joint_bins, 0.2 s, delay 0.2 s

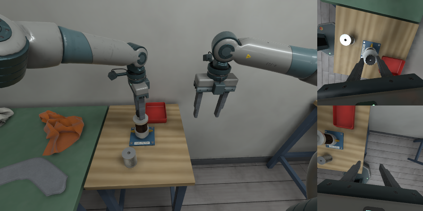R joints 97 69 -85 124 -82 97 -105, 472 -375 216, 0 1 -100, -34 -94 -1, 72. L joints 111 -11 -122 68 125 -68 155, 628 -148 168, 0 0 -100, 100 0 0, 48. Torso joints 687. Base. Head -22 39. Camera 134 -36 623, 71 -29 -64, -38 -93 0

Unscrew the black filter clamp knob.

128 128 128 128 128 128 128 144 123 131 138 128 117 121 48 96 127 128 128 128 128 128
